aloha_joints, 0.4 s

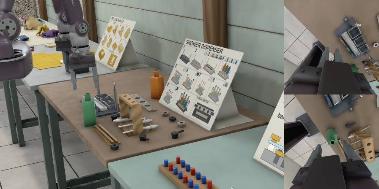R joints -18 16 40 113 -1 11 -58, 331 -103 160, 1 0 -100, 97 -23 1, 70. L joints 6 12 39 118 1 11 40, 322 214 172, 0 0 -100, 72 -69 0, 20. Torso joints 804. Base. Camera 63 -1848 615, 26 92 -28, 95 -29 -7
[0.100, 0.213, 0.679, 2.062, 0.010, 0.189, 0.700, 0.21, -0.311, 0.276, 0.691, 1.972, -0.017, 0.193, -1.012, 0.75, 0.804, 0.000, 0.000, 0.000]

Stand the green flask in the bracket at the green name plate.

[0.099, 0.211, 0.680, 2.064, 0.006, 0.187, 0.704, 0.21, -0.304, 0.280, 0.696, 1.971, -0.044, 0.191, -0.992, 0.75, 0.804, 0.000, 0.000, 0.000]
